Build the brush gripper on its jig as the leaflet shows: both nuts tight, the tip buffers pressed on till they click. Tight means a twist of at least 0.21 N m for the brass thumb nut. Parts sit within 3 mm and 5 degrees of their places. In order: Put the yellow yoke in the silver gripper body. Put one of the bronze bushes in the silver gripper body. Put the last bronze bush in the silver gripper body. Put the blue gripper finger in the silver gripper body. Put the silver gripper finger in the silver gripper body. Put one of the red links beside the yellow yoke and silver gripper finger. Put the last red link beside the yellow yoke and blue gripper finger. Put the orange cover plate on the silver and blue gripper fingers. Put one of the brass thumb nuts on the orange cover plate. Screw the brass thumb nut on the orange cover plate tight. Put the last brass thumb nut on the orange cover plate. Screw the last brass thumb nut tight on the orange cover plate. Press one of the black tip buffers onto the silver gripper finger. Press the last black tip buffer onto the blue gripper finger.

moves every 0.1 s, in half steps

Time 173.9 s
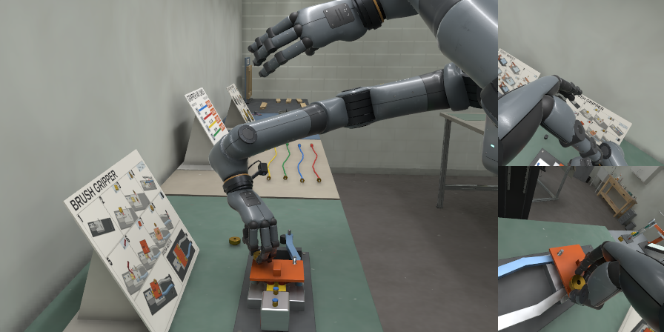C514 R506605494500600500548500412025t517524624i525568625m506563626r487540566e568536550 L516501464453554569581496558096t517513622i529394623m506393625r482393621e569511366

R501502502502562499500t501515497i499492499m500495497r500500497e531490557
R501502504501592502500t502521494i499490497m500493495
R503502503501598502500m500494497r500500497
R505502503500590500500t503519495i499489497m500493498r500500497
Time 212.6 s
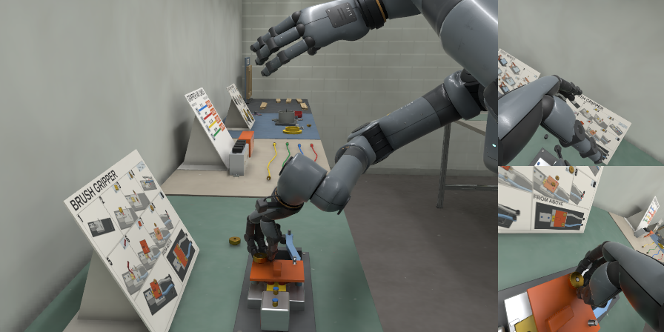C514 R508607496501600500451500587008t509535621i526569623m506551622r487540558e575558544 L517501465453554569581496558096t517513622i529394623m506393625r482393621e569511366

Rt510516494r500501499
Rr500501499
hold
R485496492t507510497i500498500m500496498 L493502498
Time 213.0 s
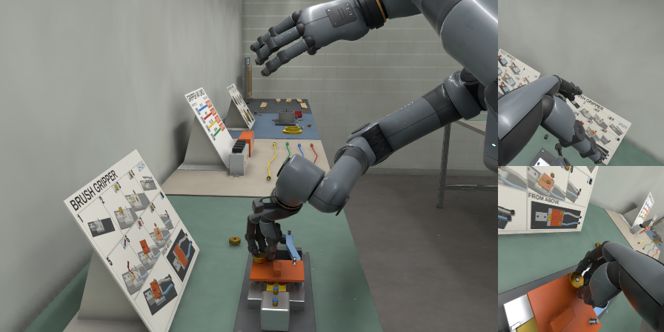C514 R508607496501600501454500589008t508536621i526568624m506551623r487542557e575558543 L517501465453554569581496558096t517513622i529394623m506393625r482393621e569511366

Rt502502500i500499500m500499500
Rt500499500i500501500m500501500r500499501
Rt501499500i500502500m500501500
Rt501499500i500503500m500502500
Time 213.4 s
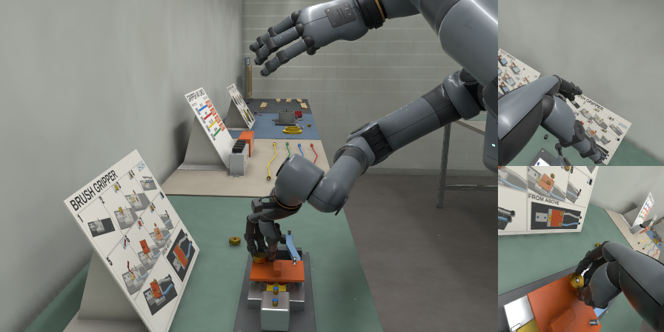C514 R508607496501600501454500589012t507533621i526570624m506553623r487541558e575558543 L517501465453554569581496558096t517513622i529394623m506393625r482393621e569511366

Rt502498500i500503500m500502500
Rt504492501i501507500m500511500r500500502
Rt507490502i501506501m500519501r500499505
Rt509490502i500503501m500520500r500499506
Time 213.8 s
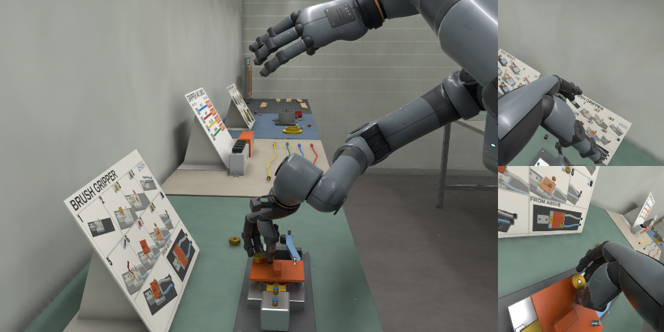C514 R506607495501600500454500589031t512524623i526577624m506568624r487540561e575558543 L517501464453554569581496559096t517513622i529394623m506393625r482393621e569511366

Rt508494502m500514500r500500506
R503500501t503499501i500497500m500502501
Rt500502500i500497500m500496501 L503498503
Ri500496500r500500501
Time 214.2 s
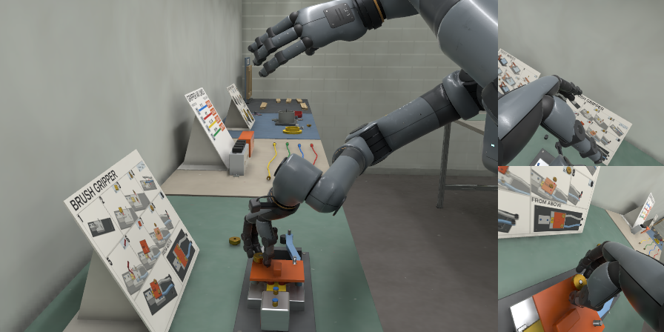C514 R507607495501600500454500589035t517522624i526574625m506573625r487541566e574558542 L517501464453554569581496559096t517513622i529394623m506393625r482393621e569511366

R499500503500502500500i500496500m500497500
R498500501r500500501
R499500498500496500500t500499500i500499500
R499500498498480501500t501504500i500499500m500498500
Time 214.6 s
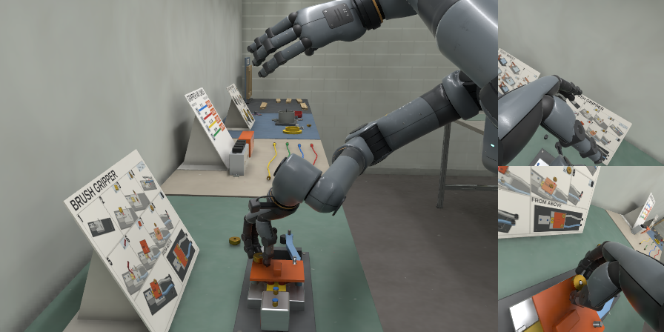C514 R506607495501600500452500588032t516522623i526571625m506571625r487540567e575558543 L516501464453554569581496558096t517513622i529394623m506393625r482393621e569511366

R500500500498464501500t501509499i500497500m500496499r500500497 L502500499
R500500500500446500500t500501500i500499500m500499500r500499500 L502500499
R501500502500432500500t500498500m500501500r500500501e516472562
R501500504500426500500i500501500
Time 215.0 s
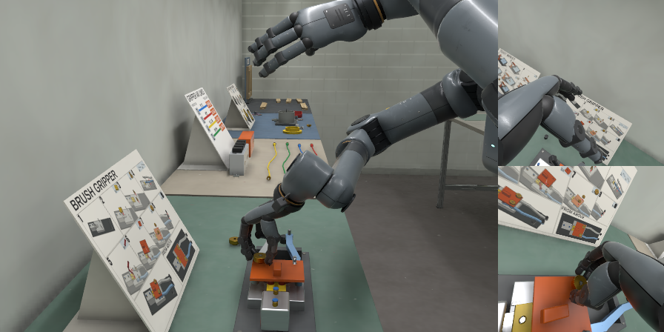C514 R506607495500600501420500560029t517524624i526569625m506569624r487540567e577554552 L516501464453554569581496558096t517513622i529394623m506393625r482393621e569511366

R501502502498434501500
R503502501498460501500
R502500499
hold
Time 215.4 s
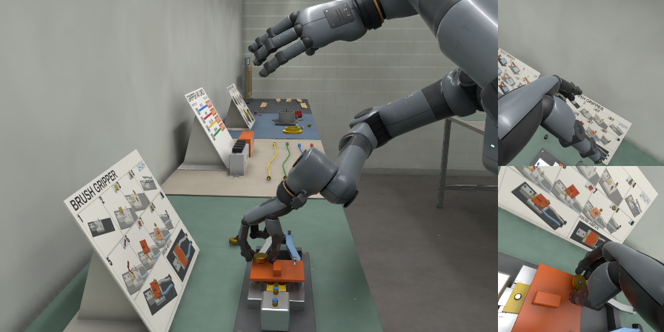C514 R506607495500600500408500538031t517523624i526570625m506570624r487540567e581551560 L517501465453554569581496558096t517513622i529394623m506393625r482393621e569511366

Rt499504500i500496500m500496500
Rt500505500i500495500m500495500
Rt500505500i500495500
Rt501500500i500495500m500495500
Rt500503500i500498500m500499500
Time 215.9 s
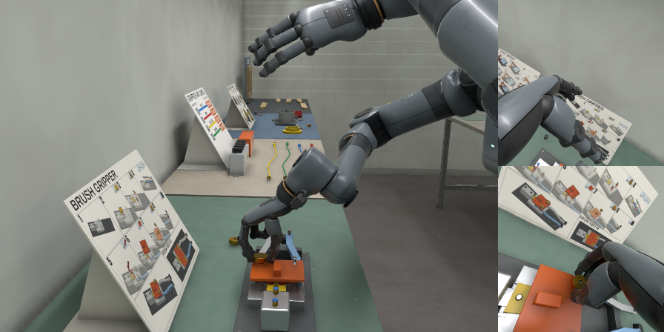C514 R506607495500600500408500539025t517524624i525566625m506565625r487540567e580551560 L516501464453554569581496558096t517513622i529394623m506393625r482393621e569511366

Rt501513497i500494498m500496498r500500498
Rt502523493i499491496m500492496r500500497
R501502502500502500500t503527491i499488496m500490495
R499500503500508500500t503525492m500490496r500500497
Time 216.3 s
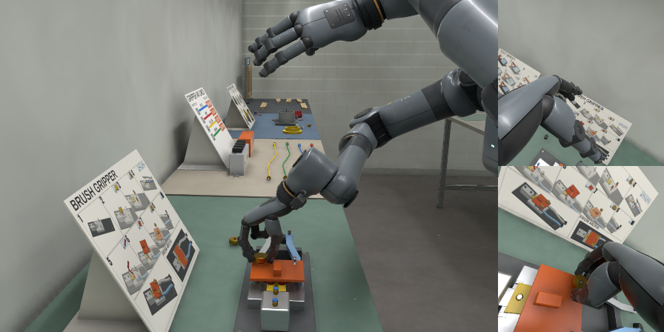C514 R506607495500600500408500540022t516527623i525565624m506565624r487540564e581551560 L517501464453554569581496558096t517513622i529394623m506393625r482393621e569511366

R499500503500520500500i499487496m500489496r500500497
R498500501500532500500r500500497
R498500501502544499500r500500497e482512464
R500500500502546499500
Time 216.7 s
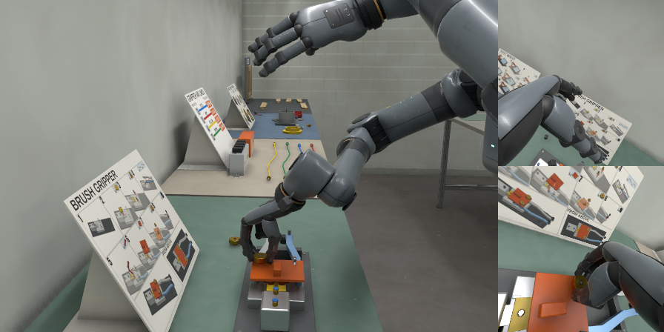C514 R506607494500600500421500562021t514527623i525564624m506565624r487541560e578553555 L516501464453554569581496558096t517513622i529394623m506393625r482393621e569511366

R501500502502528499500t506525492r500501497
hold
hold
R501498502500520500500t507525492i499489497m500488495r500501498
